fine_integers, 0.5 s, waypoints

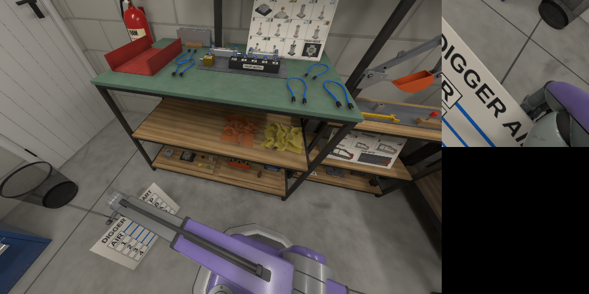R 78 774 237, 0 -35 -94, -1 94 -35, 45, tips 15 18 122, 21 77 123, 4 78 123, -12 78 119, -28 80 107. Base. Head 20 50. Camera 27 199 1149, 60 22 -77, 34 -94 0
7779,77448,23722,168,-30879,5548,4507,1526,1756,12166,2127,7748,12304,386,7779,12290,-1209,7794,11906,-2769,7976,10683,0,0,0,3505,8735

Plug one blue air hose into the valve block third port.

7761,80215,33968,167,-30879,5546,4505,1533,1682,12160,2076,7829,12304,386,7731,12284,-1205,7800,11903,-2765,7993,10664,0,0,0,3501,8733
